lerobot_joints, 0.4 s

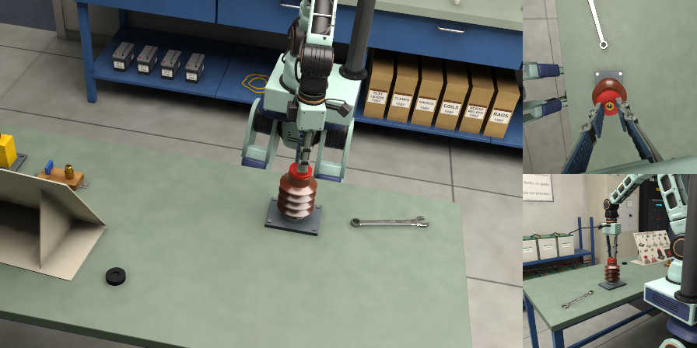R joints -18 14 -9 108 3 57 -100, 463 77 197, 1 0 -100, 95 31 1, 28. Torso joints 371. Base. Camera 1736 218 1205, -75 -14 -64, -25 97 8
{"j1.pos": -17.9, "j2.pos": 14.5, "j3.pos": -9.0, "j4.pos": 108.0, "j5.pos": 2.6, "j6.pos": 57.0, "j7.pos": -100.3, "grip.pos": 20, "t1.pos": 370.7, "forward.pos": 0.0, "left.pos": 0.0, "turn_left.pos": 0.0}

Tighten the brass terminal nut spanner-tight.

{"j1.pos": -11.6, "j2.pos": 14.3, "j3.pos": -1.7, "j4.pos": 108.1, "j5.pos": 0.6, "j6.pos": 56.8, "j7.pos": -143.7, "grip.pos": 20, "t1.pos": 370.7, "forward.pos": 0.2, "left.pos": 0.0, "turn_left.pos": 0.0}
